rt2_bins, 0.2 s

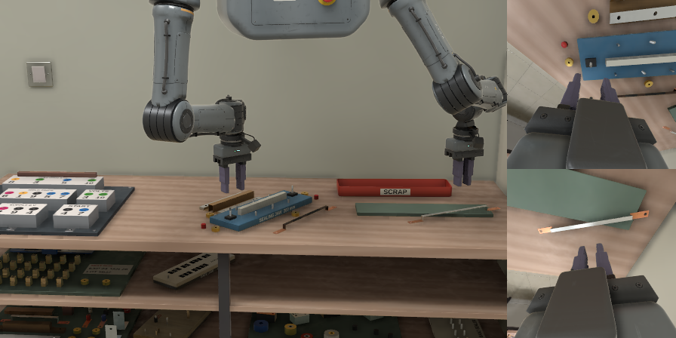R 155 -551 117, 0 0 -100, 8 -100 0, 20. L 272 84 117, 1 0 -100, 35 -94 0, 40. Base. Camera -1661 488 713, 94 -23 -27, -24 -97 -1

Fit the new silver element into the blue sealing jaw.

0 128 128 128 128 128 128 202 128 128 128 128 128 128 147 128 128 128
